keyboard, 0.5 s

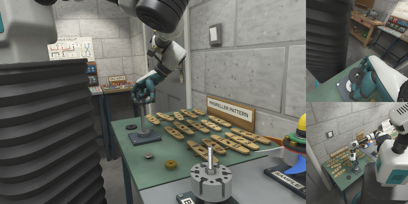R -59 178 759, -25 92 -29, -75 0 66, 32, tips 16 15 109, 15 79 110, 6 45 63, -10 43 56, -22 42 51. Base. Camera 322, -2 22 97, 100 7 0

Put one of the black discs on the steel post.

> f25 x15
